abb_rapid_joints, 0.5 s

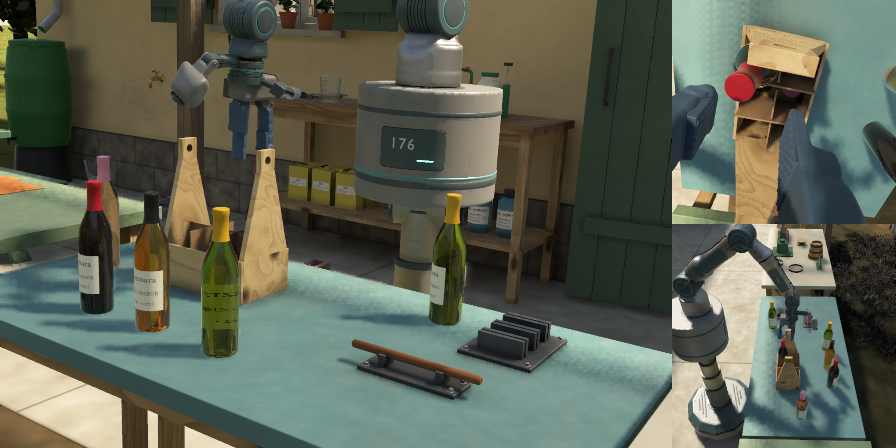R joints 27 45 105 -9 31 94, 508 -260 280, -3 -7 -100, 92 -39 0, 52. Torso joints 383. Base. Camera 1917 372 514, -93 -29 -23, -30 95 4
MoveAbsJ [26.5,44.6,104.5,-8.6,30.8,93.8], vmax, fine, tool0;
g_MoveTo 51.6;
Set_torso [383.1];
Set_base [0.0,0.0,0.0];

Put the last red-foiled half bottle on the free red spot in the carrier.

MoveAbsJ [25.7,51.2,86.3,-19.2,38.9,82.0], vmax, fine, tool0;
Set_base [0.0,0.2,0.0];
